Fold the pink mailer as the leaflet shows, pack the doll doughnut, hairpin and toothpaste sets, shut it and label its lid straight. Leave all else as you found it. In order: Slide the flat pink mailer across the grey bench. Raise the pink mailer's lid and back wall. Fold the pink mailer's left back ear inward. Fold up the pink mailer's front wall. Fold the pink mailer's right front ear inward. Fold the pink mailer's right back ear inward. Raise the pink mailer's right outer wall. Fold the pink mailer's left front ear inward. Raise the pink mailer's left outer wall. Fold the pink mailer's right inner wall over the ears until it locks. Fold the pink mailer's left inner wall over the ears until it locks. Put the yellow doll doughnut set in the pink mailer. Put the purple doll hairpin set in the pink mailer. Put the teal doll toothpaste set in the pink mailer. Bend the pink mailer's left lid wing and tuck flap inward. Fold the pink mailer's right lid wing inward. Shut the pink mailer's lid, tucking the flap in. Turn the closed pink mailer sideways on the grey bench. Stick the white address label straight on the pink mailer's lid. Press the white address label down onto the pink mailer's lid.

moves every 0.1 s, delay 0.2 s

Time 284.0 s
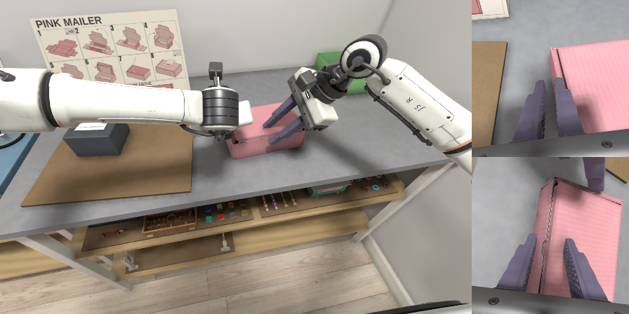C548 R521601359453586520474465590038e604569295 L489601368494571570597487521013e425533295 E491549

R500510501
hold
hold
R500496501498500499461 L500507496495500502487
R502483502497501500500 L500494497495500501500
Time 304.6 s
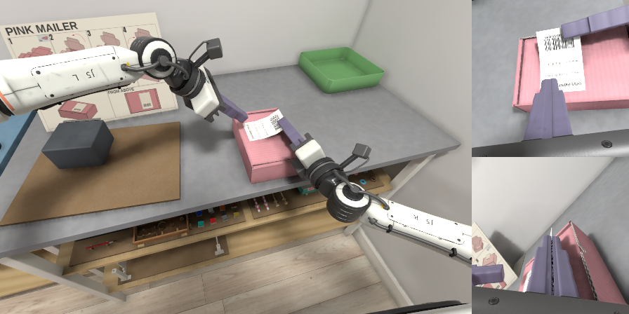C548 R531597367469505595557581514000e616584265 L508595366559573533534514407000e416538292 E491549

L500510501
L499509500
L499507499
L499506499
hold
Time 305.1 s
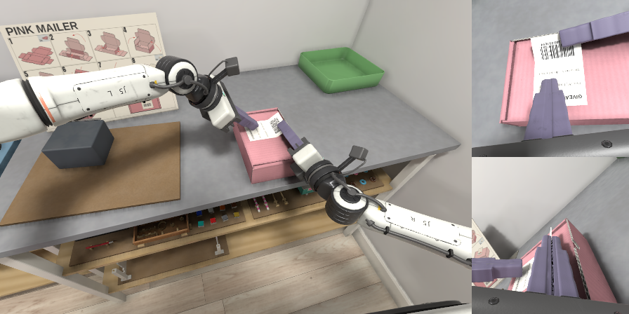C548 R531598367469506595560579515000e616584266 L512600367560572534535515407000e418541293 E491549

hold
R500500500500500500500
hold
hold
hold
R500500500500500500500
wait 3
R500500500500500500512
R499499500
R499498500501500501500
hold
hold
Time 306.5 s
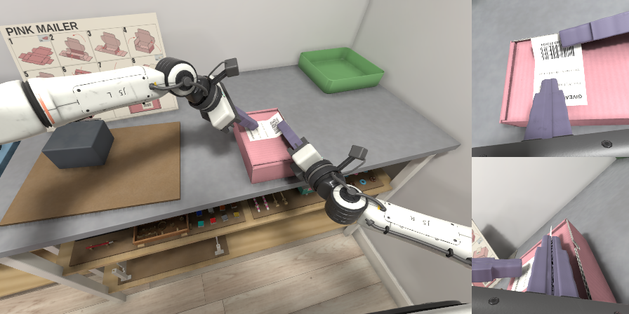C548 R531598367469507595561578514000e616584266 L512600367560572534535515407000e418541293 E491549

R502502500500500500500
hold
R500502500
R500501500
hold
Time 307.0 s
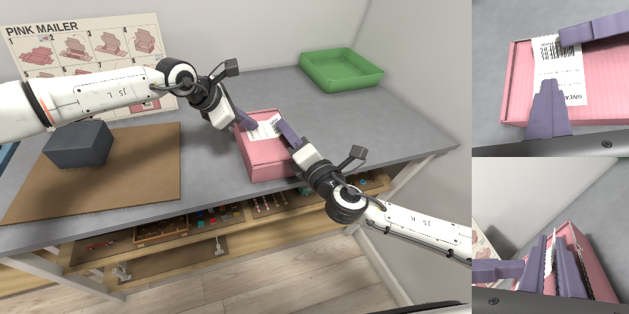C548 R531597367469506595560579515012e616584266 L512600367560572534535515407000e418541293 E491549

R502498501
R513490504
R523482505500500500538 L500504500
R525479502 L504498501
R525477499 L511493502
R530472498 L519494504
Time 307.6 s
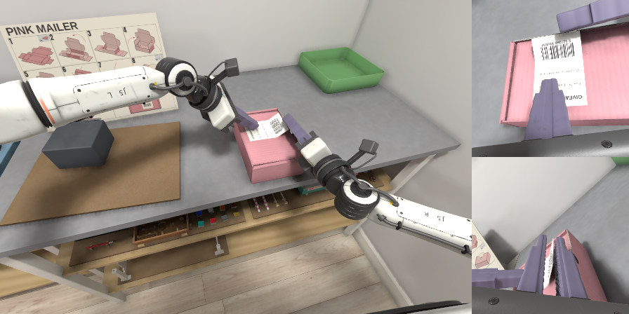C548 R537592368469506595560579515012e623576264 L512600368560573534535515407000e419541293 E491549

R534468496 L521501505
R530471496 L514510503
R523478498 L506514501
R512488499 L501510501
L501508500
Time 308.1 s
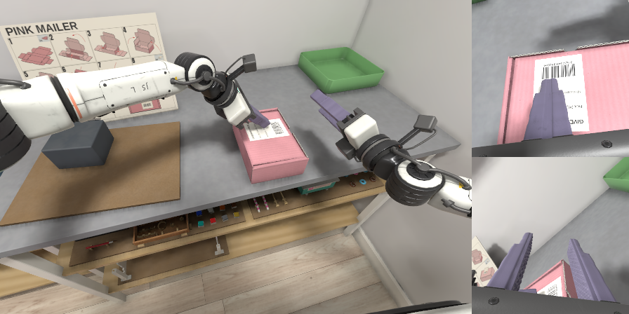C548 R553577366469506595560579515050e633554258 L521601369560573534534515407000e427542295 E491549

L504499501
L508492502499500501500
L519491505
L524499505
L516510503
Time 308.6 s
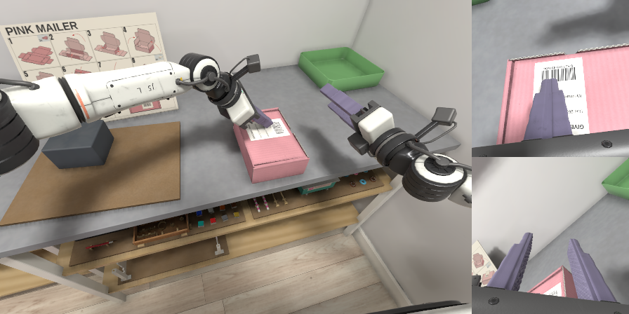C548 R555575366469506595560579515050e634553257 L524599370560573534535515407000e432541295 E491549

L506515502
L501510501
hold
hold
R500501501
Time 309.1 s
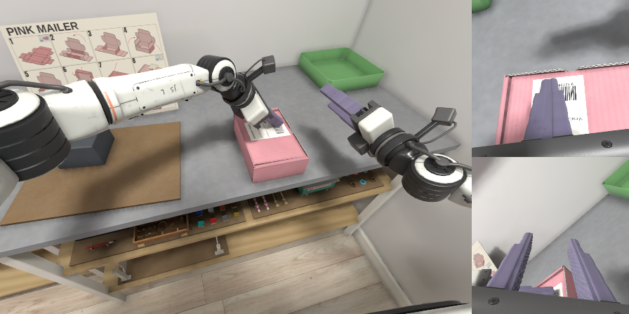C548 R555575366469506595560579515050e634553258 L530601372560572534535515407000e437544296 E491549

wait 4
R500501501
hold
R501501501
hold
hold
L498506499499500501540
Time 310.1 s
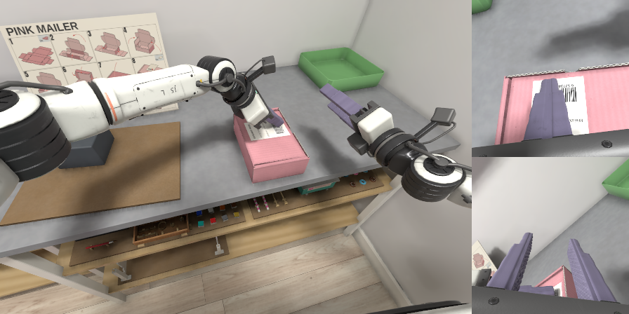C548 R555575366469506595560579515050e634553258 L530601372560572535535515408000e437544296 E491549

L495491498499500501540
L490473496499500502540
L477459491499500501540
L463458485500500500520
L460463484
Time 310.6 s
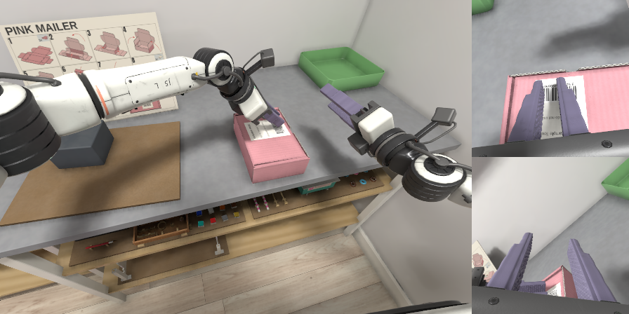C548 R555575366469506595560579515050e634553257 L527593370559573534535515407040e430537295 E491549

L467469486
L482483492
L494495497
hold
L500500500
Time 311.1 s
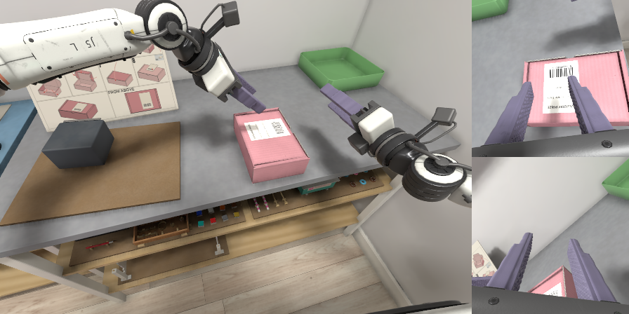C548 R555575366469506595560579515050e634553257 L511578364560573534535515408050e415529291 E491549

hold
hold
hold
hold
hold
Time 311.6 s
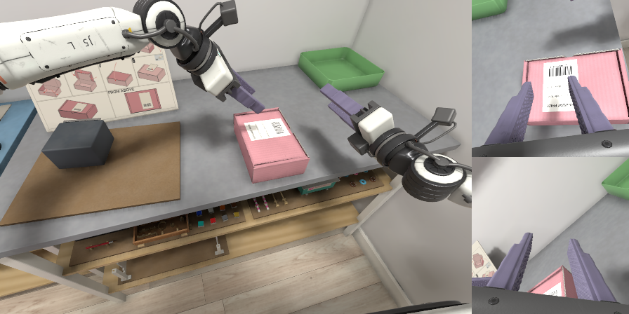C548 R555575366469506595560579515050e634553257 L511578364560573534535515407050e415529291 E491549

hold
hold
hold
hold
hold
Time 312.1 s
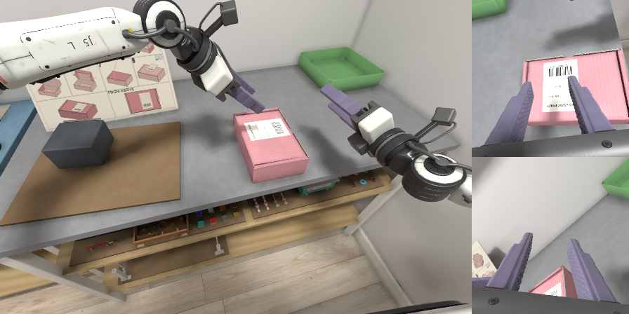C548 R555575366469506595560579515050e634553257 L511578364560573534535515407050e415529291 E491549

done
